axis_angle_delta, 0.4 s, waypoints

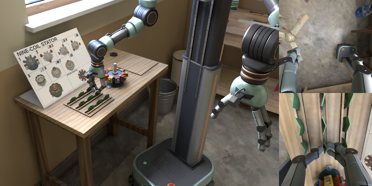R 384 -267 50, 1 -7 -100, 28 -96 7, 8, tips 0 -14 145, 12 12 146, -12 12 146. L 464 547 375, 0 0 -100, 0 -100 0, 126, tips 0 75 145, 12 -74 147, -12 -74 147. Base. Camera 1031 795 835, -56 -63 -54, -76 65 4

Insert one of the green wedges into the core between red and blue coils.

right position: 0.0 -0.1 -0.9; rotation: -0.04 -0.38 0.93 0.1; gripper: 0.0; thumb: 0.0 0.8 0.0; index: 0.0 -0.6 0.0; middle: 0.0 -0.6 0.0
left position: 0.0 0.0 0.0; rotation: 0.87 -0.49 0.09 0.1
base: 0.0 0.0 0.0
